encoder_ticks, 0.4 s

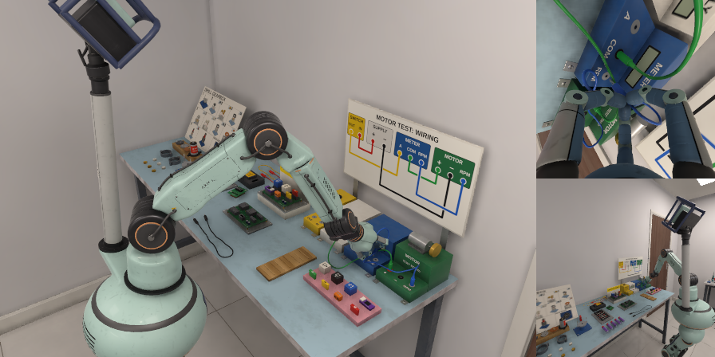R joints 25 42 102 116 28 -139, 623 -198 96, 72 9 -69, 68 7 73, 2, tips 0 -8 130, 10 3 133, -8 3 133. Torso joints 299. Base. Camera -311 -998 998, 48 73 -48, 83 -56 -2
2337,2530,3210,3365,2363,462,2,0,-8,130,10,3,133,-8,3,133,299,0,0,2048

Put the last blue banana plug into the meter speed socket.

2336,2538,3207,3390,2366,434,0,0,-5,128,2,1,127,0,0,127,299,0,0,2048
